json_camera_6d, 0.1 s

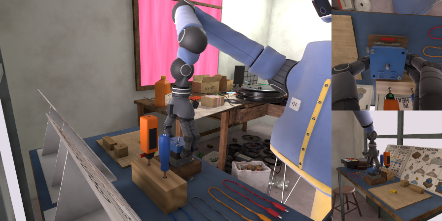R 43 124 730, -4 97 23, 58 21 -79, 72, tips 0 -47 176, 15 47 178, -15 48 178. Base. Camera 401, 0 -97 -26
{"arm": {"position": [0.043, 0.124, 0.730], "rotation": [0.815, -0.103, 0.571, 0.579, 0.209, -0.788], "gripper": 0.072, "thumb": [0.000, -0.047, 0.176], "index": [0.015, 0.047, 0.178], "middle": [-0.015, 0.048, 0.178]}, "base": [0.000, 0.000, 0.000]}

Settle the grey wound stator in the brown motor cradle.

{"arm": {"position": [0.043, 0.126, 0.730], "rotation": [0.814, -0.119, 0.569, 0.581, 0.212, -0.786], "gripper": 0.057, "thumb": [0.000, -0.024, 0.172], "index": [0.015, 0.028, 0.175], "middle": [-0.015, 0.027, 0.175]}, "base": [0.000, 0.000, 0.000]}
